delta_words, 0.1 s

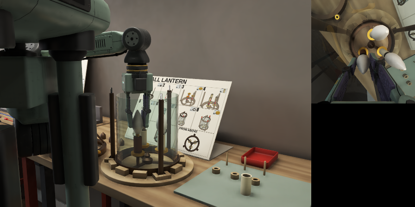R -55 205 846, 0 100 0, 95 0 32, 33. Base. Camera 367, 0 18 98, 100 0 0

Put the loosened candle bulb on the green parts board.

R up 1 ccw 12 close 5 B500500500
